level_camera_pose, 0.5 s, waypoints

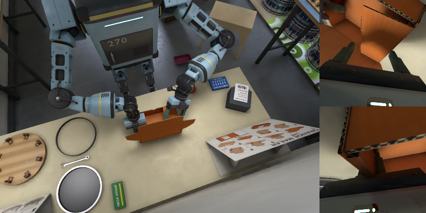R -126 1012 286, 13 88 -46, 96 0 27, 14. L 65 935 351, -26 76 -60, 86 47 23, 91. Base. Camera 1873, -1 91 41, 100 1 0
R469753322513588454596500527014 L516734338474576440586547523091 B500500500

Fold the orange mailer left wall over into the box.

R468756321512587452596501527014 L519736338476577441587544522062
